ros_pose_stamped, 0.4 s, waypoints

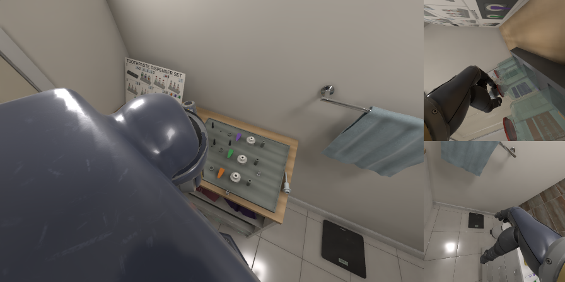R 412 -359 290, 0 0 -100, 100 9 0, 96, tips 15 -12 123, 21 106 124, 4 106 125, -13 107 122, -28 104 102. L 81 717 131, -98 -12 -18, 12 -99 -3, 14, tips 14 -27 124, 15 -66 126, 7 -45 63, -10 -43 56, -22 -42 51. Base. Head 58 53. Camera 72 64 720, 32 50 -80, 85 -53 0
right_pose: {position: {x: 0.4118, y: -0.3593, z: 0.2896}, orientation: {x: 0.675, y: 0.738, z: -0.001, w: 0.000}}
right_gripper: {position: 0.0960}
right_thumb: {thumb_x: 0.0150, thumb_y: -0.0120, thumb_z: 0.1231}
right_index: {index_x: 0.0211, index_y: 0.1057, index_z: 0.1242}
right_middle: {middle_x: 0.0040, middle_y: 0.1062, middle_z: 0.1253}
right_ring: {ring_x: -0.0125, ring_y: 0.1067, ring_z: 0.1216}
right_little: {little_x: -0.0281, little_y: 0.1044, little_z: 0.1022}
left_pose: {position: {x: 0.0807, y: 0.7169, z: 0.1311}, orientation: {x: 0.766, y: 0.056, z: -0.640, w: 0.029}}
left_gripper: {position: 0.0140}
left_thumb: {thumb_x: 0.0143, thumb_y: -0.0266, thumb_z: 0.1241}
left_index: {index_x: 0.0152, index_y: -0.0659, index_z: 0.1259}
left_middle: {middle_x: 0.0069, middle_y: -0.0453, middle_z: 0.0628}
left_ring: {ring_x: -0.0103, ring_y: -0.0431, ring_z: 0.0559}
left_little: {little_x: -0.0220, little_y: -0.0417, little_z: 0.0512}
base: {forward: 0.0000, left: 0.0000, turn_left: 0.000}
head: {pan: 1.010, tilt: 0.933}

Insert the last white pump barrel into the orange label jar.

right_pose: {position: {x: 0.4118, y: -0.3602, z: 0.2894}, orientation: {x: 0.675, y: 0.738, z: 0.000, w: 0.000}}
right_thumb: {thumb_x: 0.0149, thumb_y: -0.0119, thumb_z: 0.1231}
left_pose: {position: {x: 0.1550, y: 0.6104, z: 0.1533}, orientation: {x: 0.822, y: -0.097, z: -0.557, w: -0.061}}
left_gripper: {position: 0.0259}
left_thumb: {thumb_x: 0.0156, thumb_y: -0.0182, thumb_z: 0.1242}
left_index: {index_x: 0.0152, index_y: -0.0753, index_z: 0.1257}
left_middle: {middle_x: 0.0064, middle_y: -0.0435, middle_z: 0.0738}
left_ring: {ring_x: -0.0102, ring_y: -0.0412, ring_z: 0.0639}
left_little: {little_x: -0.0216, little_y: -0.0393, little_z: 0.0580}
base: {forward: 0.0000, left: -0.0001, turn_left: 0.000}
head: {pan: 1.009, tilt: 0.933}
